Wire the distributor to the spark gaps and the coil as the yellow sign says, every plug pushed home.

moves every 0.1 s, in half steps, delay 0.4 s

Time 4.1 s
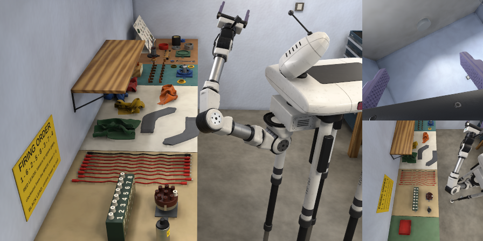C529 R565599693530443576595526483110e528691581

R498454421532524483500e497504505
R498466438524520488500e497502505
R499478454517514491500e498502502
R497486470511508494500e498502502
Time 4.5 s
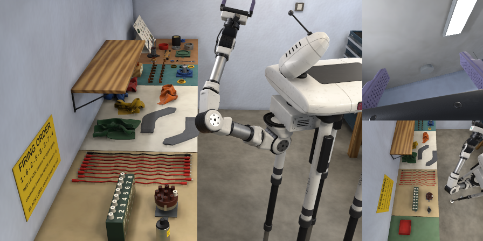C529 R567583675529419551594515470110e528692582

R498494486506504497500e500500502
Re500498502
hold
hold
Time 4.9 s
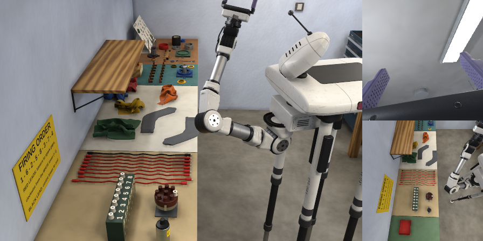C529 R566575661527409531590512459110e527692583

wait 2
R504498499500500502500
R512496496502502502500
R521490491507502503500
R530486487509504505500e492498530
R540480482511506506500e488500542
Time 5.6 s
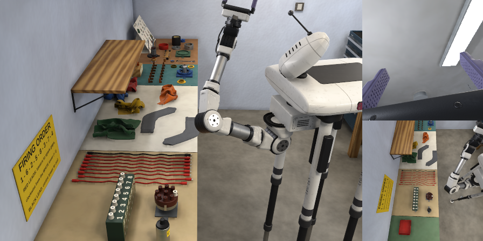C529 R566575660526408529590512458110e527692583

R547478475513508506500e490500550
R551476466515508508500e492498554
R558472457520510509500e492498564
R557470449523512507500e493494572
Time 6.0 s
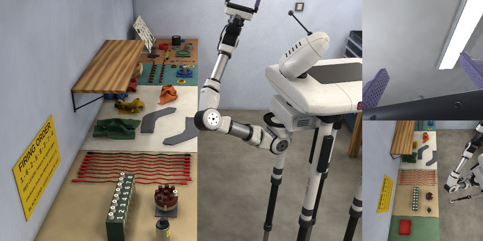C529 R571572658529408525589517457110e527692586

R556470441525514506500e496494582
R552470429529514504500e501494587
R544470418531514501500e506496594
R535472412532514499500e511494597
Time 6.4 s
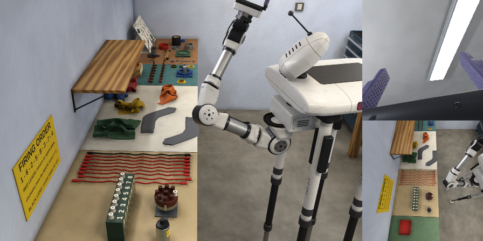C529 R581567651536407512585527454110e525692596

R522474406534516495500e518494602
R507478402535518491500e524494606
R489484401534518487500e533496606
R471486403532518483500e540496605
